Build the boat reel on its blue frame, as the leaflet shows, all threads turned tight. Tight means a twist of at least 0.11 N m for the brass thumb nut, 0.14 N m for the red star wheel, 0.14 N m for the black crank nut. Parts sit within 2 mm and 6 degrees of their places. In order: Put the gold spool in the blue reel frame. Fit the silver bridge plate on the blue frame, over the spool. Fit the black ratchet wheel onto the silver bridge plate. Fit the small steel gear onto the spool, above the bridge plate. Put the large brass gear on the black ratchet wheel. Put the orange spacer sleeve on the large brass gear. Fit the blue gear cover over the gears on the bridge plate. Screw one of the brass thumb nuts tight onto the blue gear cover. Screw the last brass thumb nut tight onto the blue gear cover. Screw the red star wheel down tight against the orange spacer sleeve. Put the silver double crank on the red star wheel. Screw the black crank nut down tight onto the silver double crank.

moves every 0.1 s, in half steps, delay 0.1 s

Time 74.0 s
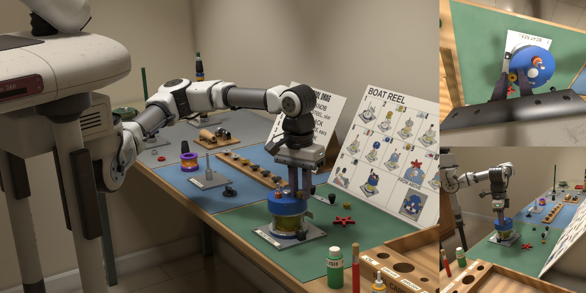C519 R537664626498600500416499555022e467613681

R500500500500380500500
R500500500502380499500e493464494
R500498500502380499500
R500500500502380499500
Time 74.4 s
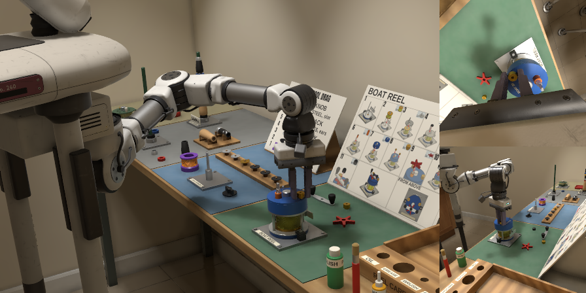C519 R537664626498600499406498466022e465605680

R500500500502380499500
R500500500502380499500
R500498500502380499500
R500500500502380499500e497492499
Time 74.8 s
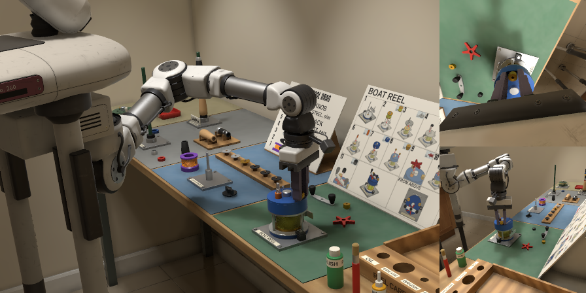C519 R537664626498600499452499412022e465600679

R500500500502380499500e500500500
R500500500502380499500e499494498
R500500500502380499500e499504503
R500500500502380499500
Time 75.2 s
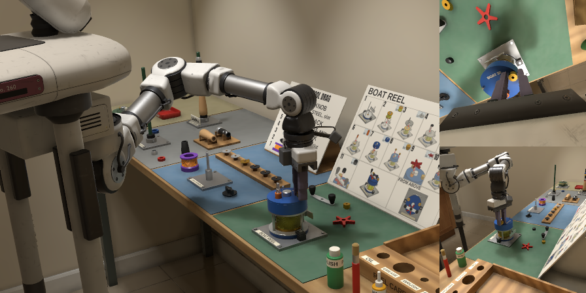C519 R537663626499600499541500409022e464598678

R500500500502380499500e500500500
R501500502502380499500e500502500
R500500500502380499500
R500500500502380499500e501506502
